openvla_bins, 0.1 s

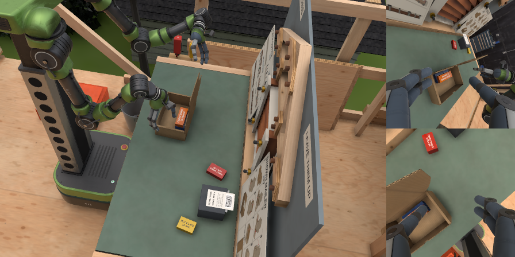R -125 -33 1593, 16 76 63, -72 53 -46, 89, tips 0 -54 146, 12 53 147, -12 52 146. L 32 -331 1738, 7 100 -4, -47 -1 -88, 69, tips 0 44 146, 12 -43 146, -12 -42 146. Base. Camera 1472, 6 -60 -80

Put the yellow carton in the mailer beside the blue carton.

127 145 113 128 139 144 162 128 128 128 128 128 128 128 128 128 128 128 128 128 128 128 141 128 128 128 128 128 128 128 128 128 128 128 128
